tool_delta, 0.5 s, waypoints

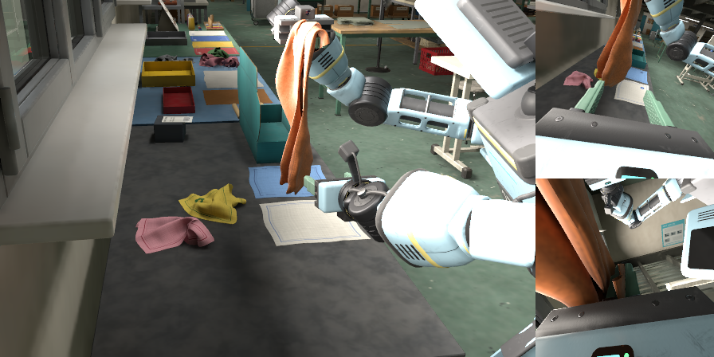R 100 168 1046, 26 9 -96, 97 -1 26, 4. L 121 405 936, -26 17 95, 97 1 26, 70. Base. Camera 710, 1 40 92, 100 -2 0

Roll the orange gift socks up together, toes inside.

R500500500500500500496 L500500500 B500500500
